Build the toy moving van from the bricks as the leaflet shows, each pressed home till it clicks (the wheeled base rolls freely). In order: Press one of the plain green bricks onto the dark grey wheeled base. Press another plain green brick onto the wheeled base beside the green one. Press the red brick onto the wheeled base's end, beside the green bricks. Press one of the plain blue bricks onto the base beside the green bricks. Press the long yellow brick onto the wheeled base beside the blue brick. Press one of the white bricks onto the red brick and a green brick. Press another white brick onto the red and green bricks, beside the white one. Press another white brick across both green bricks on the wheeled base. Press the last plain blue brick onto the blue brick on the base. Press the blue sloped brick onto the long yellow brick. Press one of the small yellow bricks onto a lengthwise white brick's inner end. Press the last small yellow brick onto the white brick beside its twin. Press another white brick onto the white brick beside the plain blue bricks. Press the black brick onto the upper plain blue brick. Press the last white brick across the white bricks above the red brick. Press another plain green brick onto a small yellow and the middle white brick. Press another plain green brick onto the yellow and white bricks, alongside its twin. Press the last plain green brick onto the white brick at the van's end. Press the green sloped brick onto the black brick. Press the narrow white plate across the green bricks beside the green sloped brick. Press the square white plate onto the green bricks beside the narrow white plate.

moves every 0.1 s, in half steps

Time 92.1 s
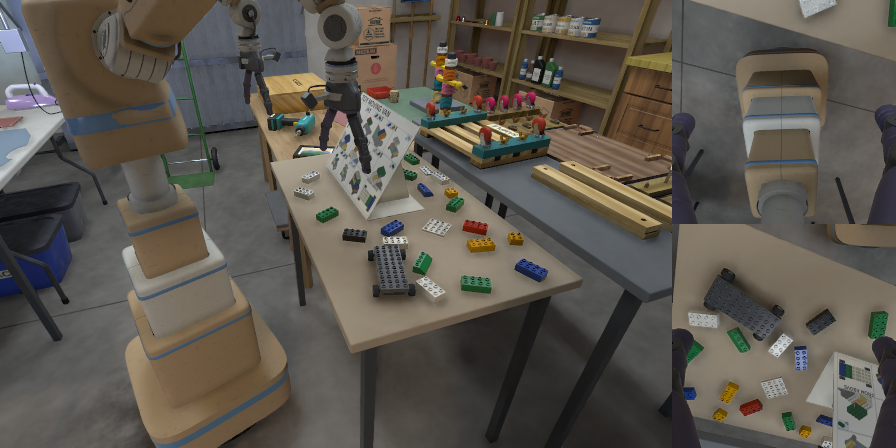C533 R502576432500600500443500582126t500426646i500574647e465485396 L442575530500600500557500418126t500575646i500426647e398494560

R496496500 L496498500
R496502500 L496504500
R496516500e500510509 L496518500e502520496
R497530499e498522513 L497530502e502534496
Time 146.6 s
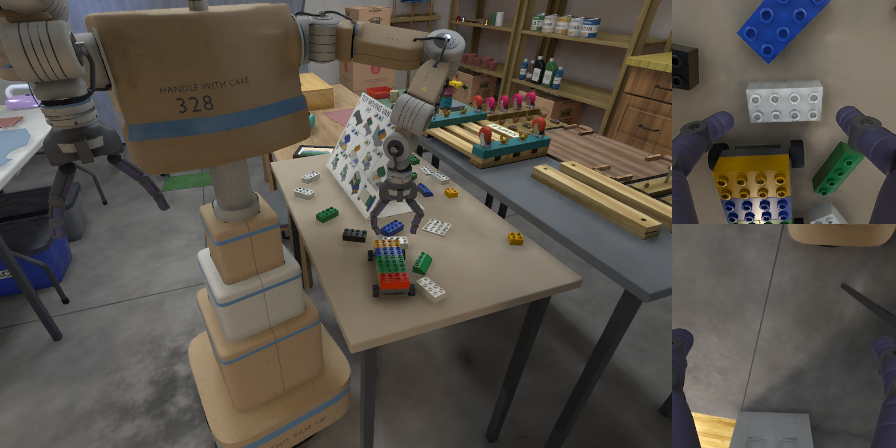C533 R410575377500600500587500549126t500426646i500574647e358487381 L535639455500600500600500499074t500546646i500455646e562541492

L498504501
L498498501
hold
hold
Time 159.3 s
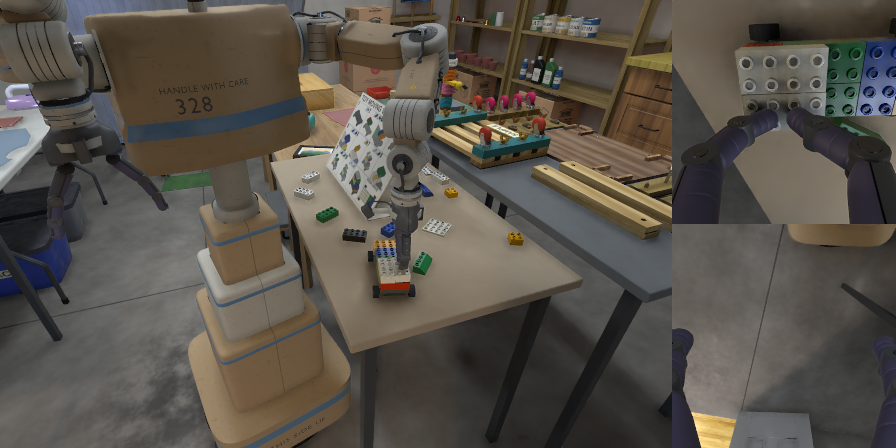C533 R410575377500600500587500549126t500426646i500574647e358487381 L532629412500600498500502600006t500510646i500488648e545534458

L500524504
L500516509
L500508509
L499506507
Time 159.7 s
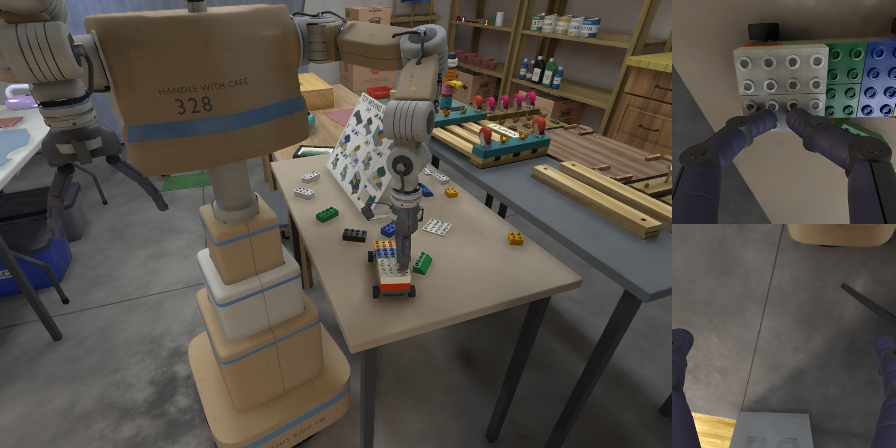C533 R410575377500600500587500549126t500426646i500574647e358488381 L532630411500600498500502600006t500510646i500487647e545534458

hold
hold
hold
hold
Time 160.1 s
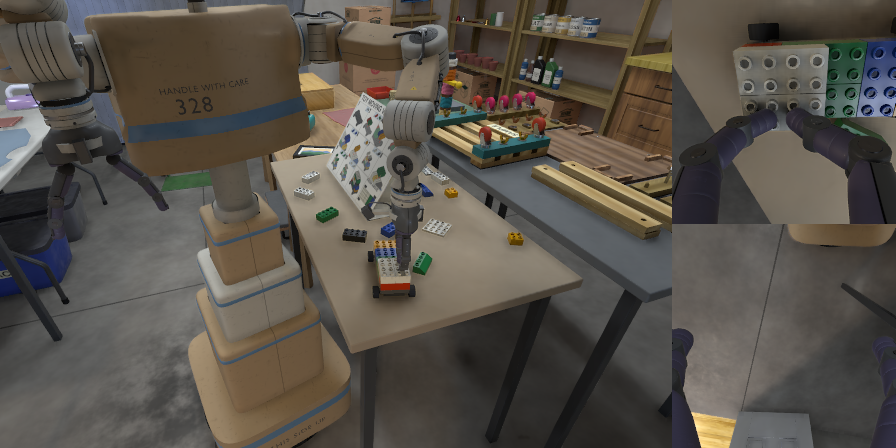C533 R410575377500600500587500549126t500426646i500574647e358488381 L532630412500600498500502600006t500510646i500487647e545534458

hold
Li500529485
L501502506t500488494i500522490
L501500506t500498498i500508496
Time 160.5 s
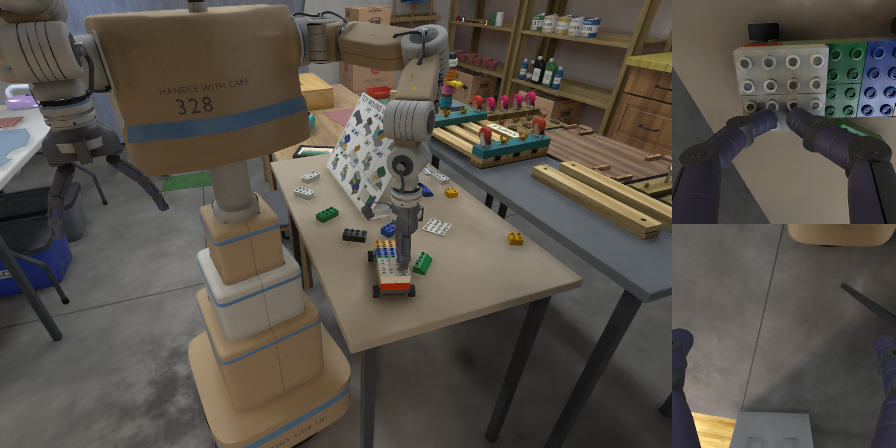C533 R410575377500600500587500549126t500426646i500574647e358488381 L532630412500600498500502600006t500510646i500487647e545534458

L500498504t500506500i500498499
L500494504t500507500i500496499
L502480508t500507501i500495500
L506468515t500509501i500493501
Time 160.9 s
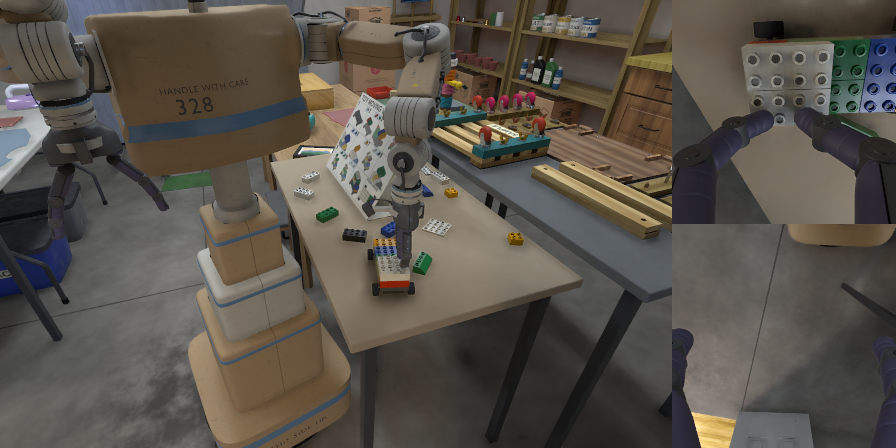C533 R410575376500600500587500549126t500426646i500574647e358487381 L532628413500600498500502600016t500517646i500484646e546533459

L521468537t500516500i500483500
L536476564500498500500t500526500i500473500
L547488584500496500500i500476500
L554498596501494502500
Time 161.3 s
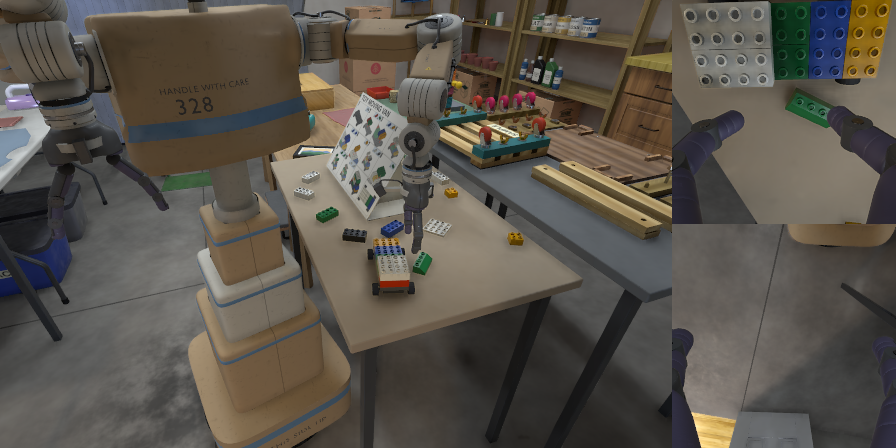C533 R410575377500600500587500549126t500426646i500574647e358487381 L541624427501600498498502600065t500542646i500460647e554530471

L558504598501494502500
L557504596500494500500
L555506597502492499500
L555506597503490501500
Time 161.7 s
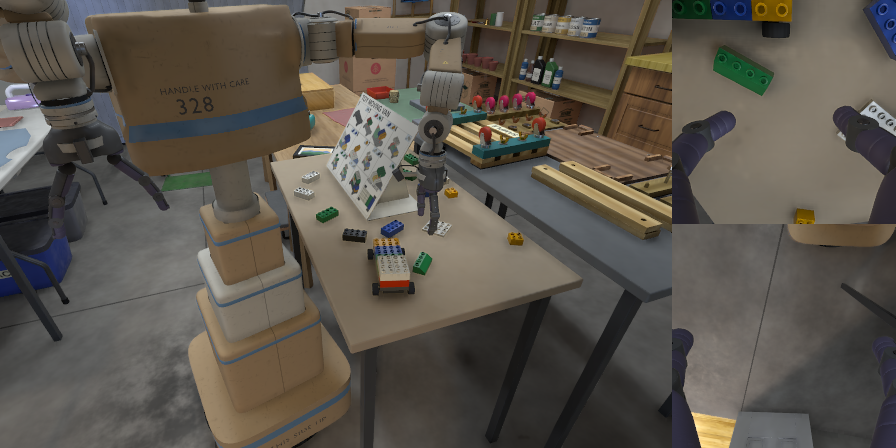C533 R410575377500600500587500549126t500426646i500574647e358487381 L553626447500600498492502600071t500544646i500457647e563531492

L555508597503490501500
L556508599500490500500
L555506597500490500500
L554506596502488499500
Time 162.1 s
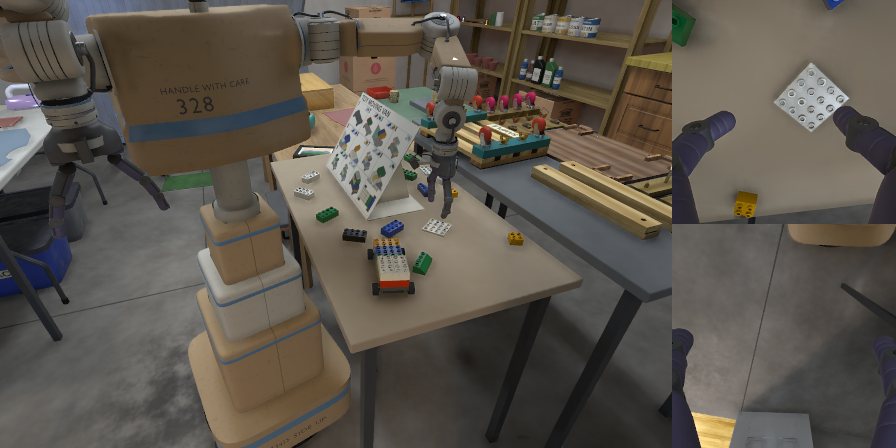C533 R410575377500600500587500549126t500426646i500574647e358488381 L564627466500600498486502599071t500544646i500456647e564532514

L555506597502488499500
L555506597502488499500
L555506597502488499500
L555506597502488499500
